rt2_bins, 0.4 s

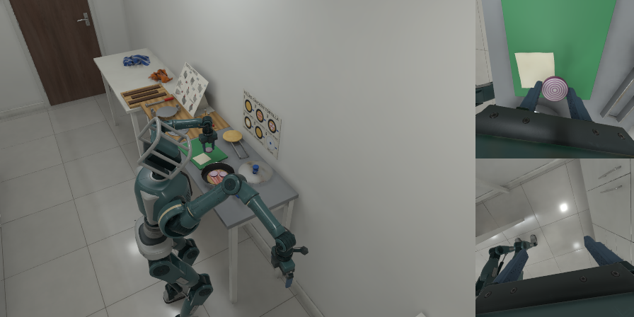R 374 -562 183, 0 0 -100, 0 -100 0, 110. L 409 458 84, -1 1 -100, 100 6 0, 49. Base. Camera -101 -1208 1439, 30 71 -64, 92 -39 1

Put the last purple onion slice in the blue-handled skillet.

0 128 128 128 128 128 128 0 119 53 128 129 128 107 152 128 128 128
